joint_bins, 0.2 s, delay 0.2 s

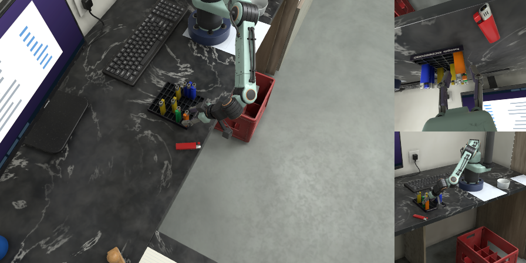R joints -45 76 -23 53 43 75 82, 432 137 75, -2 -67 -74, 100 2 -4, 41. Camera 905 399 991, -42 -21 -88, -45 89 0

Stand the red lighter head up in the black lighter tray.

119 119 119 143 100 121 82 114
